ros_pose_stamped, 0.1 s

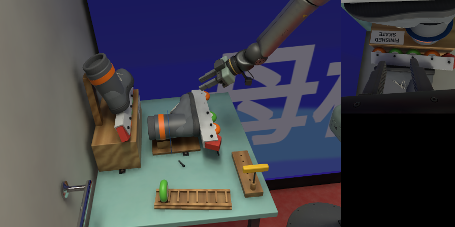R 593 -196 245, 81 -21 -55, 14 97 -18, 36. Base. Camera 750 792 833, -2 -81 -58, -99 8 -7
pose: {position: {x: 0.5926, y: -0.1958, z: 0.2445}, orientation: {x: 0.020, y: 0.879, z: -0.110, w: 0.463}}
gripper: {position: 0.0364}
base: {forward: 0.0000, left: 0.0000, turn_left: 0.000}

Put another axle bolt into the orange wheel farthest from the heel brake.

pose: {position: {x: 0.6086, y: -0.1662, z: 0.2431}, orientation: {x: -0.080, y: 0.893, z: -0.168, w: 0.409}}
base: {forward: 0.0001, left: 0.0000, turn_left: 0.000}
